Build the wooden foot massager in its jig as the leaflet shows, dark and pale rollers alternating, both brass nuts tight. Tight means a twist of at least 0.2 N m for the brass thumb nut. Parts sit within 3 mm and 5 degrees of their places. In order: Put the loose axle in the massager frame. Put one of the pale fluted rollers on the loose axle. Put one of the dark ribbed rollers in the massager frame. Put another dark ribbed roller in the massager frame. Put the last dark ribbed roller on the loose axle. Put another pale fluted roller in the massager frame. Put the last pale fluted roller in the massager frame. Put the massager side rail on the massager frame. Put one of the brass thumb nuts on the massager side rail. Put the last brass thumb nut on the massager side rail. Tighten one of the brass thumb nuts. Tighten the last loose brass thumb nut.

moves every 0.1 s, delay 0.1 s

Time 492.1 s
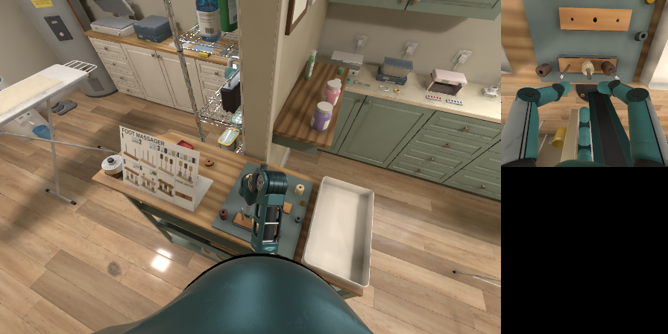C552 R497671340500600500564499423049t500467652i528516652m472516652e504648271

R450516518
R452522516501499501500
R460530514
R467537512501499500500
R476538509
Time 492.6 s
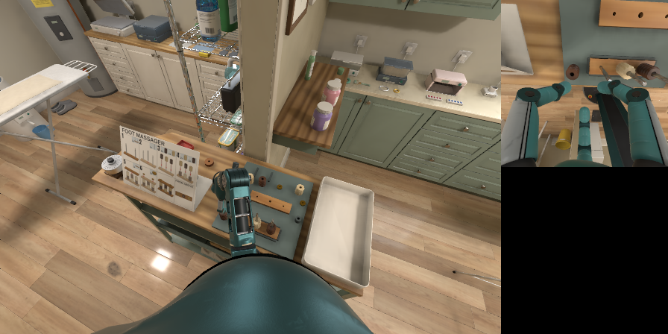C552 R474683348501600499565499424049t500467652i528516652m472516652e497647273

R483534506
R491527503501499501500
R497521501
R500512500
hold
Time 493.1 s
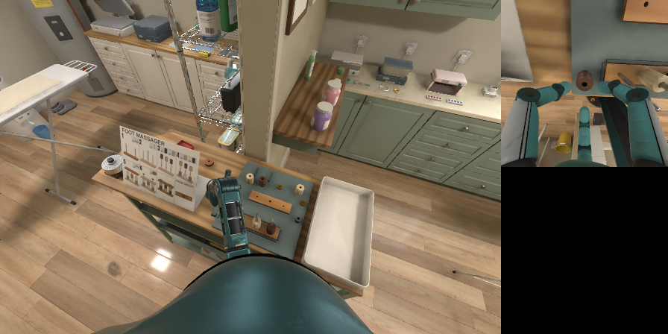C552 R469696349500600500566500425049t500467652i528516652m472516652e496647272

hold
hold
hold
R500517500
R500534500
R500539499
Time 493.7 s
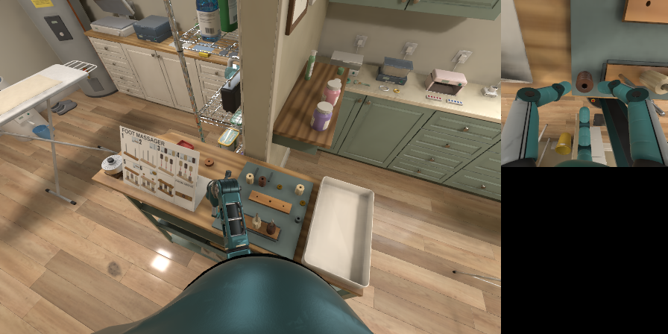C552 R469700349500600500566500425049t500467652i528516652m472516652e496647272

R500530500
R500518500
hold
hold
hold
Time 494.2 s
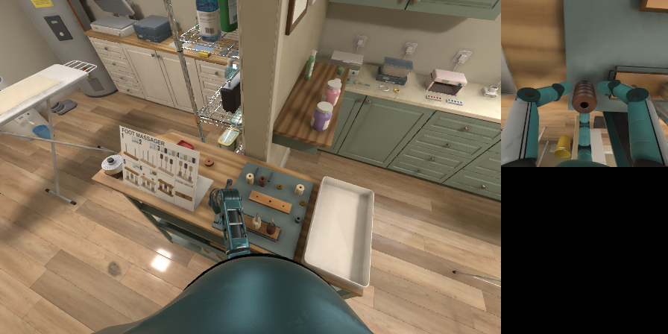C552 R469711349500600500566500425049t500467652i528516652m472516652e496647272

hold
Rt500504500i497498500m504498500
hold
Rt500504500m504498500
Rt500504500i497498500m504498500
Rt500504500i497498500m504498500
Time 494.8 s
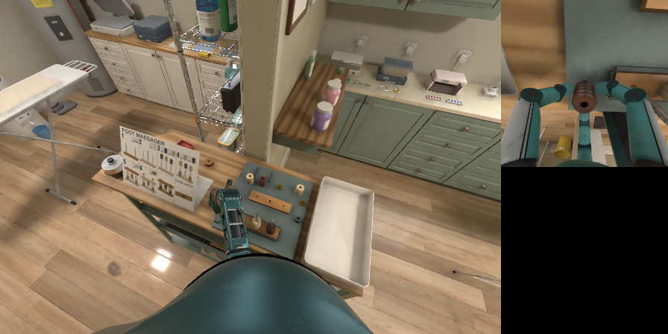C552 R469711349500600500566500425041t500471652i525515652m475514652e496647272

Rt500504500i497498500m504498500
Rt500504500i497498500m504498500
Rt500499500i497498500m499500500
Ri499500500
Rt500509497i490494496m512493495
Rt500517494i482489491m521488490
Rt500515494i483490491
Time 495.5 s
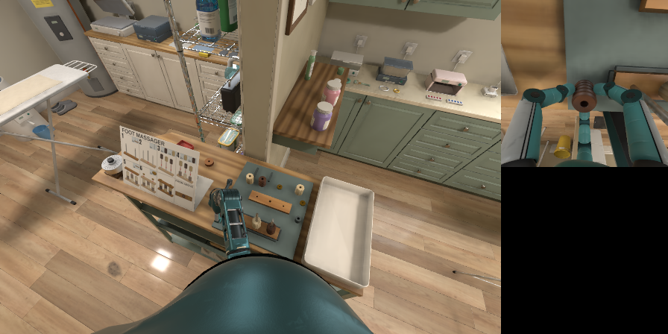C552 R469711349500600500566500425032t500476652i521512652m479512652e496647272

R500496500t500516493i481489489m521488489
R500490500
R500481500500501500500i481489490
R500473500
R501465500
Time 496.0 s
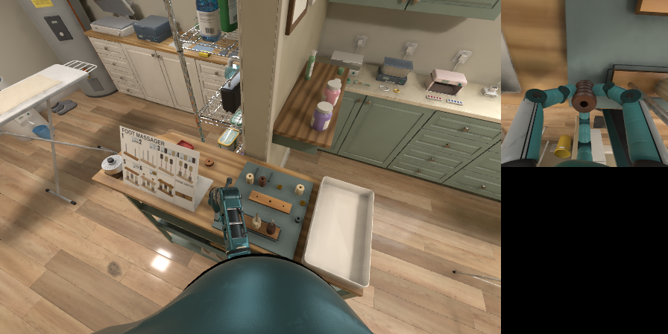C552 R469706349500600500565500424031t500476652i520512651m479512652e496647271

R502458499499501500500
R506454498t500518491i479488488m524487487
R511454498500502500500t500520490i476486486m526485485
R518458496t500523489i474485484m529484482
R524462494499501500500t500522489
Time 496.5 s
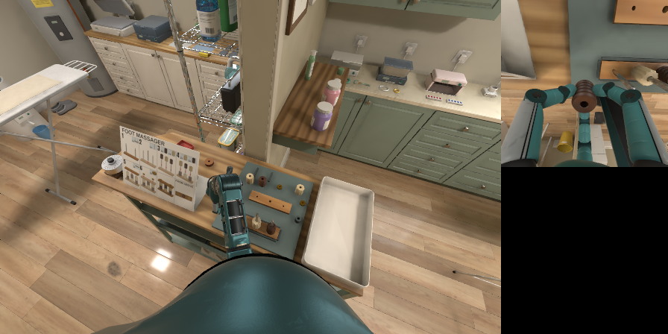C552 R473684349500600501564501423030t500477652i520512651m479512652e497647273

R528470493499501500500
R529480494
R527491494499501500500
R523499494499501499500t500520491i476487487m526486485
R517504495t500515493i482490490m521489489
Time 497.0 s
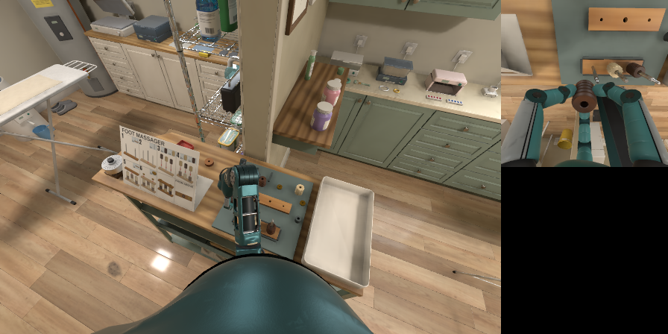C552 R485673346499600500563501422030t500477652i520512651m479512652e500647274

R511508497500501500500m521489489
R506508499500501500500m521489489
Rt500516493m521489489
hold
hold
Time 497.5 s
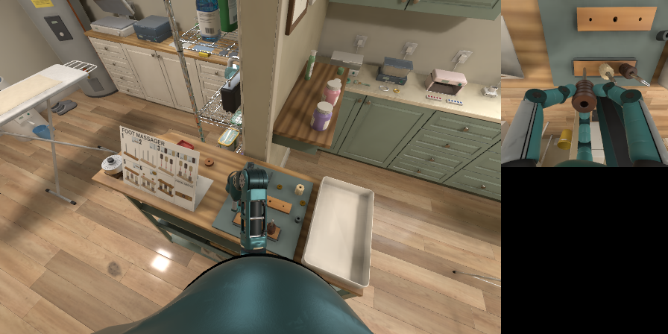C552 R490676344500600500562500421031t500476652i520512651m479512652e502647272

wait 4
R500504500
R500508501
R500513500i482490491m521489489
R500516500m521489489
R500514500m521489489
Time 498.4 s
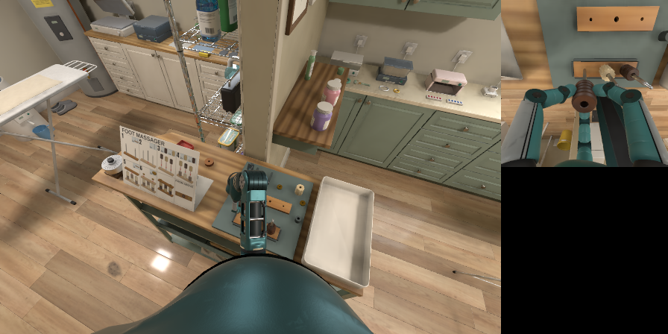C552 R490679345500600500562500421031t500476652i520512651m479512652e502648270

R500510500m521489489
Rm521489489
Rm521489489
R500500500m521490489
Rm521490489
Rm522490489
Rm522490489
Rm522490489
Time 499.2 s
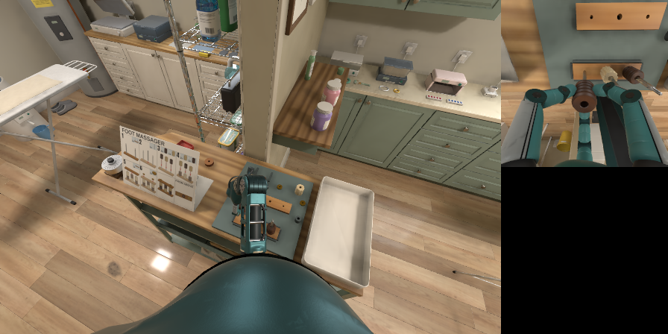C552 R490683345500600500562500421031t500476652i520512651m479512652e502648269

Rm522490489
R500503500m522490489
R500519500m522490489
R500538500m522490489
R500548500m522490489
R500547500t500518492i479488489m524488487
R500538499t500521490i476487486m527487484
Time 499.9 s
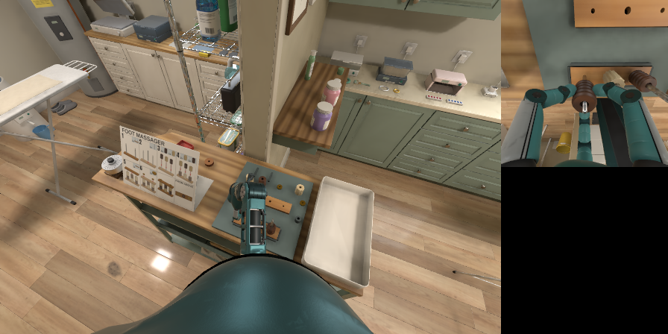C552 R490698345500600499562499421031t500476652i520512651m479512652e502649266

R500527500t500523488i474485484m530485482
R500514500m530485482
Rt500517492i480489490m523489488
Rm523489488
Rt500516493i482490491m522490489
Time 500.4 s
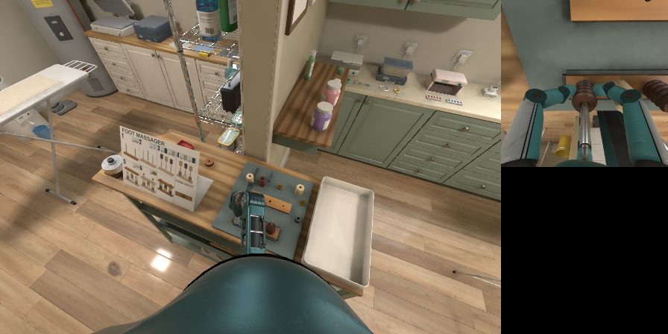C552 R490708345500600500562500421030t500477651i520512651m479512652e502649265

Rm522490489
Rm522490489
Rm522490489
Rm522491489
Rt500512495i486492493m517493492
Rt500504498i495497498m506497498
Rt500499500i501500500m499500500
R500500500500501500500t500499500
R500499500t500499500i501501500m499501500
R500493500500501500500t500498500i502501500m498501500
R500485500t500494500i505503500m495503500
R500474500500502500500t500493500i506503500m494503500
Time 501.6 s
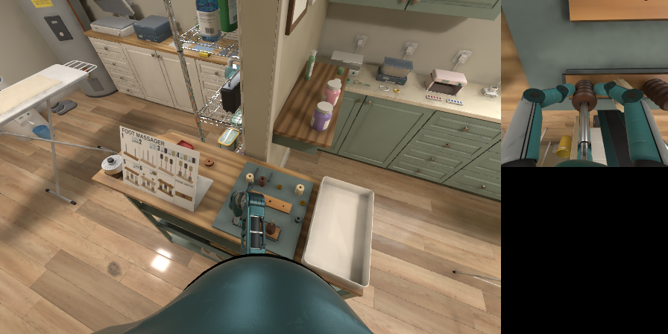C552 R490706344500600500561500420037t500473652i523513652m477514652e502649264

R500466500500503500500t500495500
R500456501500504500500
R500450501500505500500
R502451505500506500500
R505457510499506500500
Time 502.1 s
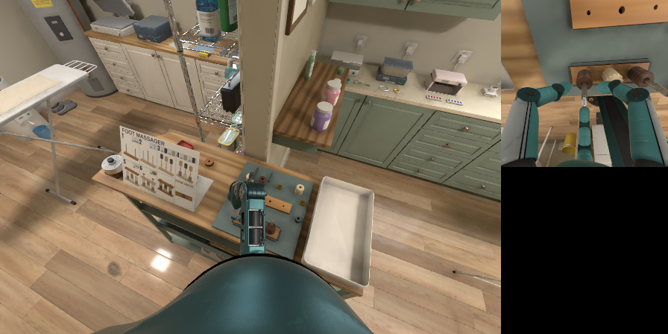C552 R490685345500600501555501417049t500467652i528516652m471517652e501648268

R509467519499506500500
R512477526499506500500
R517490535499506500500
R520498541500506500500
R522504546500505500500
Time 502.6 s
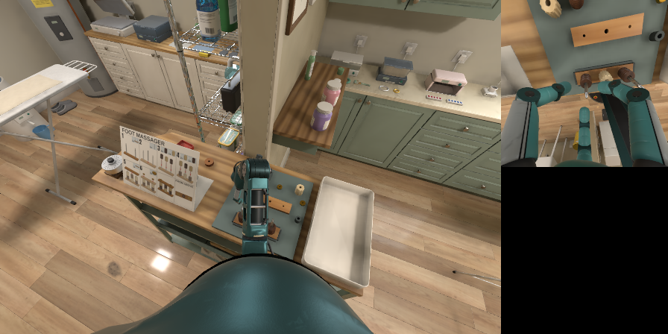C552 R496673357500600499546500411049t500467652i528516652m471517652e503643284

R524507549501505499500
R524508550501506499500
R524508549501506500500
R521507543501505500500
R518506536501504500500
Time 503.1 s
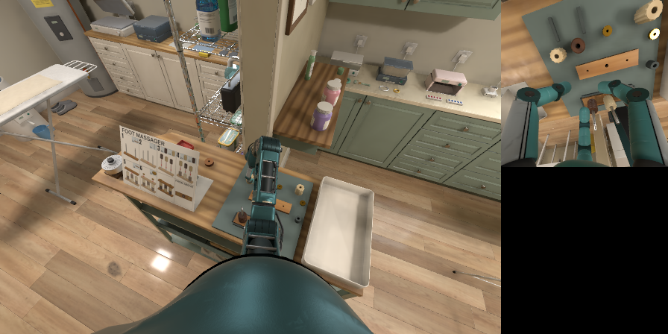C552 R508676382500600499537499407049t500467652i528516652m471517652e508630303

R513505527501503500500
R509503519502502500500
R505502510
hold
hold
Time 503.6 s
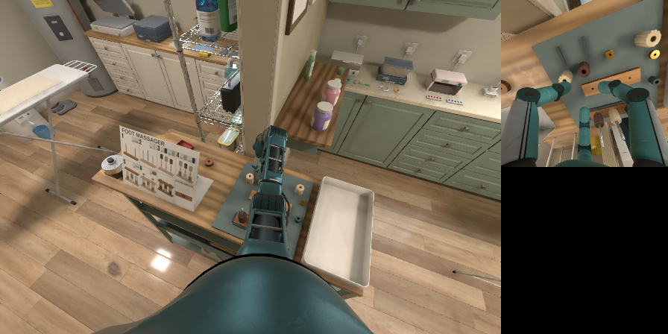C552 R513678392499600500533500406049t500467652i528516652m471517652e510622310

hold
hold
R500501500
R500505500e499505500
R500513500e499513500
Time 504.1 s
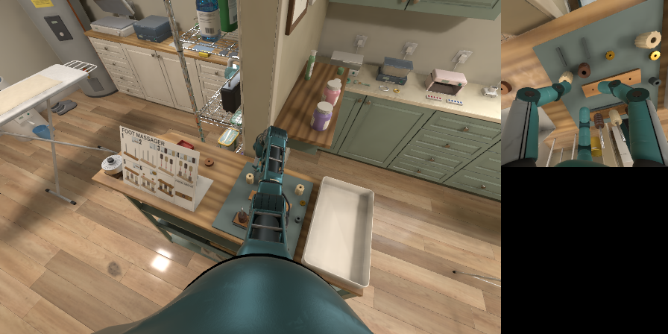C552 R513679393500600500533500406049t500467652i528516652m471517652e510623310

R500521500e499520500
R500527500e499522500
R500526500e499521500
R500523500e499520500
R500519500e499520500
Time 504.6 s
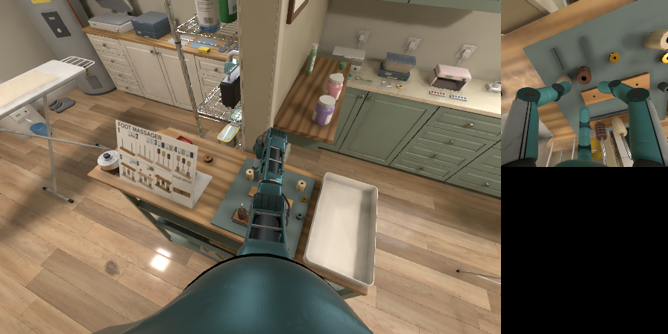C552 R513680392500600500533500406049t500467652i528516652m471517652e510623310

R500517500e499520500
R500511500e499519501
hold
hold
hold
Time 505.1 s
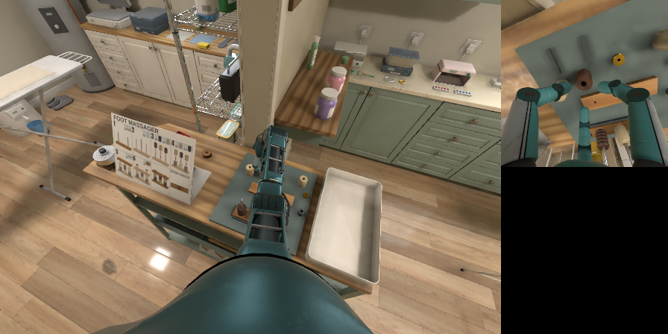C552 R513678392500600500533500406049t500467652i528516652m471517652e510623310

hold
hold
R500518501
R500534503
R500539502499500499500
R500531502
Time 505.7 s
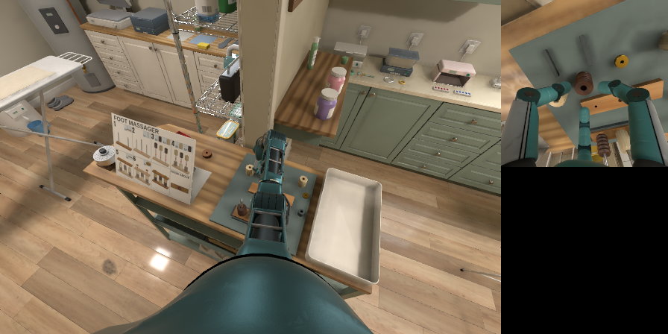C552 R513687393500600500533500406049t500467652i528516652m471517652e510620312

R500519500
hold
hold
hold
hold
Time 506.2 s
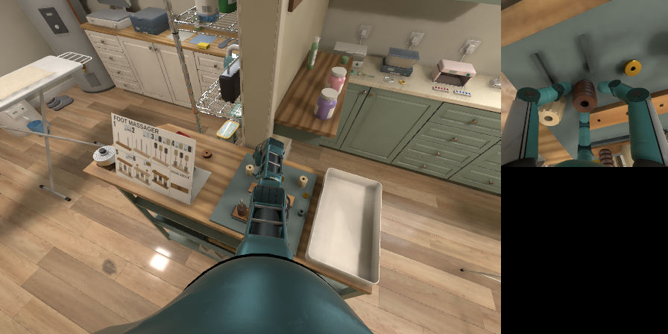C552 R513693393501600499533499406049t500467652i528516652m471517652e510619314

Rt500502501i499499501m502499500
Rt500504501i497498501m504497500
hold
Rt500506500i495497500m504497500
Rt500506500i495497500m504497500
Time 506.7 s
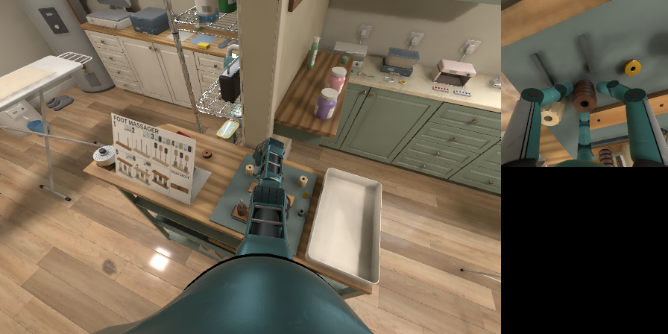C552 R513693393500600499533499406041t500472653i525515653m475514652e510619313

Rt500506500i495497500m504497500
Rt500506500i495497500m504497500
Rt500502499i498499499m502499499
Rt500510495i487493493m512493494
Rt500519490i477487486m523487487
R500499500t500524487i470483481m529483482
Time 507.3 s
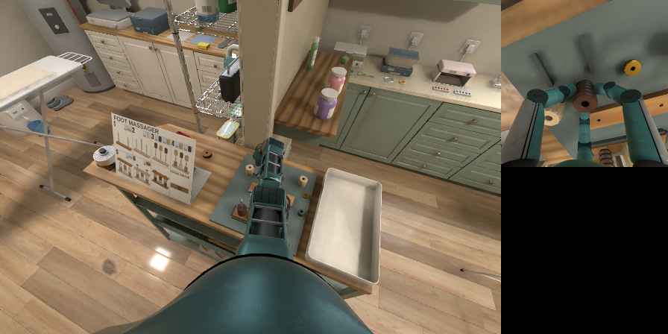C552 R513693393501600499533499406032t500477652i521512652m478512652e510619313

R500493499
R499486496500498500500i472484483
R498479489500497500500
R497472483500496500500t500522489
R497466475500495500500
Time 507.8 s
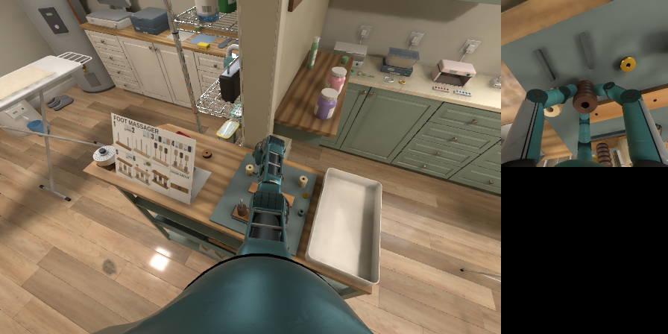C552 R512687390500600500536500407030t500478652i521512652m479512652e510626307

R496460469500494500500
R494460463499493501500
R493461460499493501500
R493463458499493500500
R493465457499494500500
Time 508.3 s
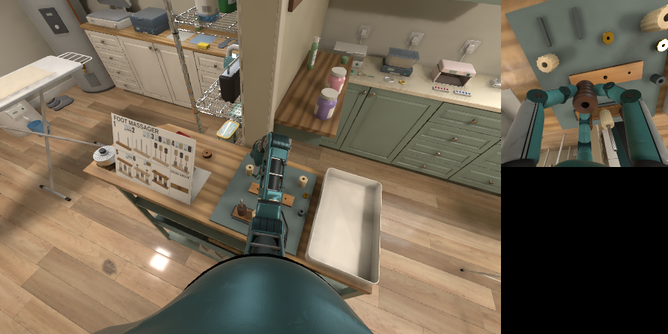C552 R510667373500600501546501411030t500478652i521512652m479512652e509636295

R493469455498494500500
R493476453498493500500
R494486454498493500500
R494496457498493500500
R495505464499494500500
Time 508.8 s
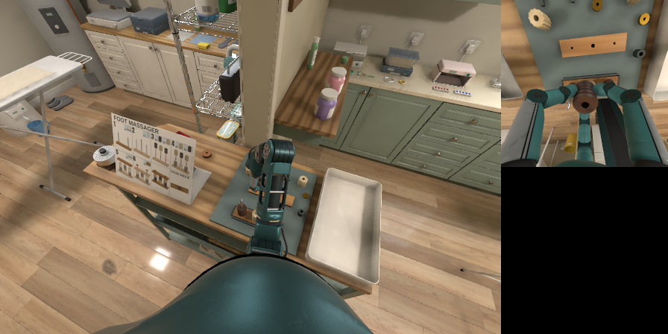C552 R507655350501600501556500417030t500478652i521512652m479512652e508642285

R495510471499495501500
R497511481499496501500
R498510489499497500500
R499507495
hold
